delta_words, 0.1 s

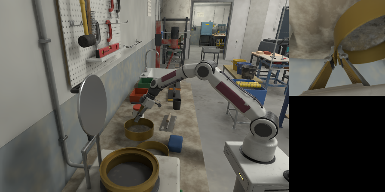R -55 633 1154, -51 85 -14, 27 1 -96, 2. Camera 1540, 0 37 93, 100 0 0

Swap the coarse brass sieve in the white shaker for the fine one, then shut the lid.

R up 7 tipaway 0 close 2
